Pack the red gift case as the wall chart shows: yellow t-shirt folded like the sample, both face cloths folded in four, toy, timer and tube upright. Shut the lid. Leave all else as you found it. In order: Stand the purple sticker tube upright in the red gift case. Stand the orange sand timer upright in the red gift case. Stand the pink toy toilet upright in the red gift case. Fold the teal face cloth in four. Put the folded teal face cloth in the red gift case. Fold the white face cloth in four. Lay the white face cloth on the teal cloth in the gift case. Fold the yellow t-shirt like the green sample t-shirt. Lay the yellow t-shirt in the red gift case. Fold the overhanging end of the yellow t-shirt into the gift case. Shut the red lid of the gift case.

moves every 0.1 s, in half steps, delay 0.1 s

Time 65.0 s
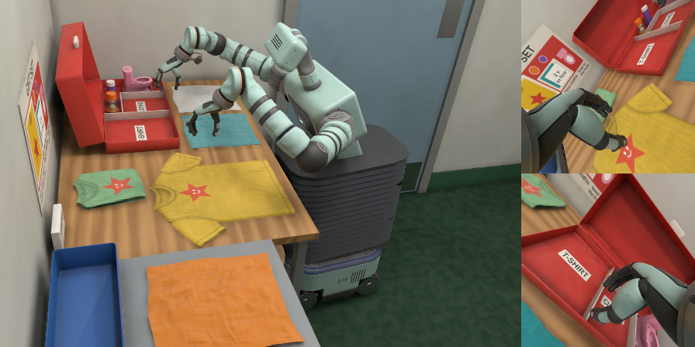C533 R430687671500600500404500472040t513513604i518565606m503566605e468667747 L472679579500600500600500493045t513489605i518432605m504431605e550672545

R503498500e507484501 Le509486506
Re507486499 L500504500e507488504
R500500500e510480501 Le510480507
Re511480500 Le511480508
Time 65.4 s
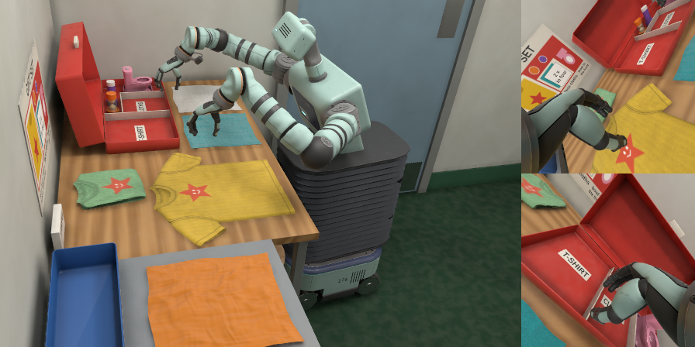C533 R430687671500600500404500472040t513513604i518565606m503566605e471662748 L472679579500600500600500493045t513489605i518432605m504431605e553668546

Re514476500 Le513478510
Re513476499 Le511480508
Re511480497 Le510482510
Re513480496 Le509480511
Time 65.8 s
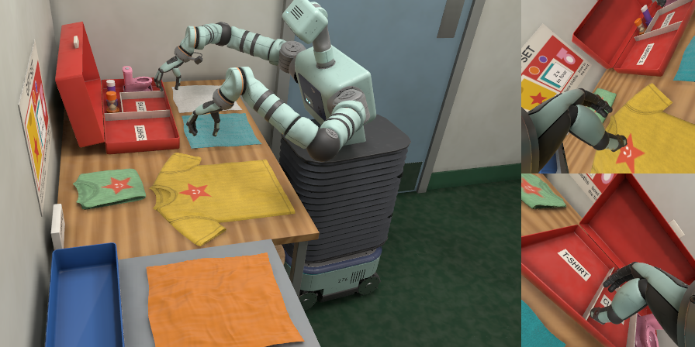C533 R430686671500600500404500472040t513513604i518565606m503566605e473657749 L472679579500600500600500493045t513489605i518432605m504431605e557663547

Re514474497 Le510476513
R504498501e513476496 L504498501e510478513
R503496503e513480496 L504496501e509480511
Re511482494 Le504482513
